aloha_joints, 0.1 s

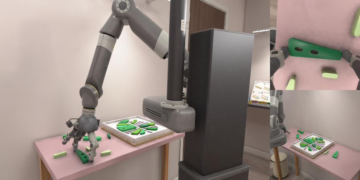R joints -51 41 8 123 10 12 18, 264 412 875, -6 16 -99, 92 40 1, 108, tips 0 -64 175, 30 126 155, 0 67 177, -30 124 157. Torso joints 859. Base. Camera -535 515 1259, 91 -41 -12, -41 -91 1
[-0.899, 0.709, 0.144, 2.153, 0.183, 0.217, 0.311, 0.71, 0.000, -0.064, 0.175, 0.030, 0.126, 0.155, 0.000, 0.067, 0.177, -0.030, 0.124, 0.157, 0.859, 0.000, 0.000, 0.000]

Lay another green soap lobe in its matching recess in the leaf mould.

[-0.899, 0.709, 0.145, 2.154, 0.183, 0.217, 0.311, 0.61, 0.000, -0.059, 0.175, 0.030, 0.127, 0.155, 0.000, 0.055, 0.178, -0.030, 0.127, 0.154, 0.859, 0.000, 0.000, 0.000]
